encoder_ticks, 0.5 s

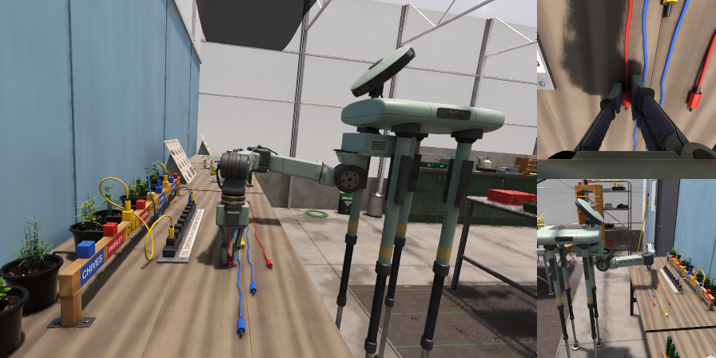R joints 12 97 -88 93 97 -90 -11, 671 318 840, 0 3 -100, -100 -4 0, 12. Torso joints 613. Base. Camera 682 1023 1174, -14 -98 -16, -99 13 8
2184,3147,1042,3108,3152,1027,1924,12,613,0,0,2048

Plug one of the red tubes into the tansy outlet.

2186,3227,1102,3065,3208,915,1729,0,613,0,0,2048
